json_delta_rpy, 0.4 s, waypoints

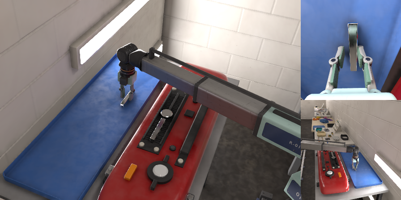R 409 -855 4, 0 0 -100, -66 75 0, 30. Base. Camera 917 268 1006, -38 -67 -64, -89 45 6

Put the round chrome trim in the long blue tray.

{"arm": {"position": {"x": -8.9, "y": 26.8, "z": 50.0}, "rotation": {"roll": 0.0, "pitch": 0.3, "yaw": 0.4}}, "base": {"forward": 0.1, "left": 0.0, "turn_left": 0.0}}
